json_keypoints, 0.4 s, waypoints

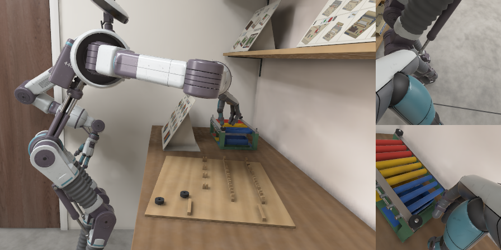R 676 -231 980, 1 -1 -100, 100 7 1, 37, tips 21 29 154, 33 87 154, 9 87 155. L -4 355 619, -53 33 -78, -1 92 39, 119, tips 21 14 152, 30 -130 154, 6 -130 154. Base. Camera -115 -1417 1280, 42 88 -23, 91 -42 6
{"right": {"points": [675.5, -229.6, 1099.8, 647.9, -232.6, 979.6, 705.0, -228.5, 980.0], "thumb": [21.0, 29.4, 153.5], "index": [33.4, 86.8, 154.4], "middle": [9.0, 87.1, 154.6]}, "left": {"points": [59.2, 315.2, 712.9, -5.1, 418.5, 646.4, -3.2, 290.8, 591.6], "thumb": [21.4, 13.5, 151.9], "index": [29.9, -129.6, 153.6], "middle": [5.8, -130.1, 154.5]}, "base": [0.0, 0.0, 0.000]}

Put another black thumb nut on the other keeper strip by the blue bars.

{"right": {"points": [565.1, -340.4, 1088.7, 538.7, -349.9, 968.6, 592.3, -331.4, 968.7], "thumb": [21.0, 29.4, 153.6], "middle": [9.0, 87.1, 154.5]}, "left": {"points": [59.4, 315.3, 713.1, -4.8, 418.6, 646.6, -3.0, 291.0, 591.7]}, "base": [0.0, 0.1, 0.000]}
